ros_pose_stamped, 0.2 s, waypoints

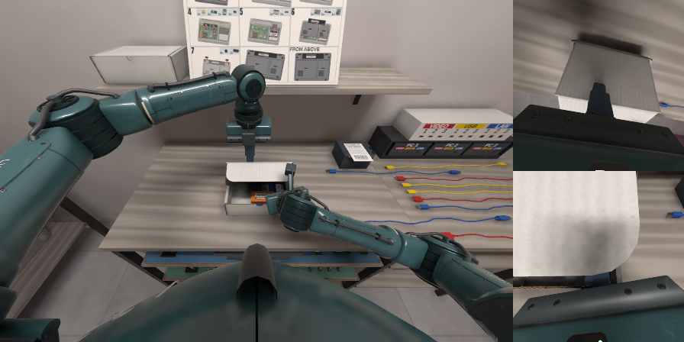R 452 -82 872, 74 0 -67, 15 -98 16, 0. L 498 19 984, 0 0 -100, -1 -100 0, 0. Base. Head 0 45. Camera 111 0 1317, 71 0 -71, 0 -100 0
right_pose: {position: {x: 0.4520, y: -0.0816, z: 0.8720}, orientation: {x: 0.908, y: 0.101, z: 0.403, w: 0.044}}
right_gripper: {position: 0.0000}
left_pose: {position: {x: 0.4975, y: 0.0193, z: 0.9836}, orientation: {x: 1.000, y: -0.003, z: -0.002, w: 0.000}}
left_gripper: {position: 0.0000}
base: {forward: 0.0000, left: 0.0000, turn_left: 0.000}
head: {pan: 0.001, tilt: 0.785}

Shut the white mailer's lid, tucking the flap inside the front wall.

right_pose: {position: {x: 0.4719, y: -0.0818, z: 0.8461}, orientation: {x: 0.906, y: 0.098, z: 0.410, w: 0.043}}
left_pose: {position: {x: 0.4978, y: 0.0193, z: 0.9836}, orientation: {x: 1.000, y: -0.003, z: -0.002, w: 0.000}}
left_gripper: {position: 0.0004}
base: {forward: -0.0003, left: -0.0002, turn_left: 0.000}
head: {pan: 0.003, tilt: 0.784}
